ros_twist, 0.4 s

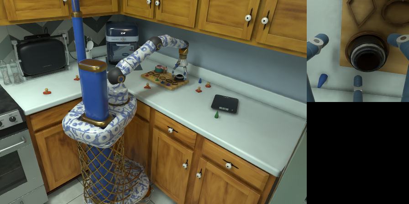R 617 -261 74, -1 -2 -100, 67 75 -2, 106, tips 0 -61 147, 53 31 147, -53 31 147. Base. Camera -1049 -700 795, 81 32 -50, 40 -92 4

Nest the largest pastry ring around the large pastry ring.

twist: {linear: {x: -0.056, y: 0.161, z: 0.050}, angular: {x: 0.01, y: 0.01, z: 0.00}}
gripper: {position: 0.107}
thumb: {thumb_x: 0.000, thumb_y: 0.000, thumb_z: 0.000}
index: {index_x: 0.000, index_y: 0.000, index_z: 0.000}
middle: {middle_x: 0.000, middle_y: 0.000, middle_z: 0.000}
cmd_vel: {linear: {x: 0.000, y: 0.000}, angular: {z: 0.000}}
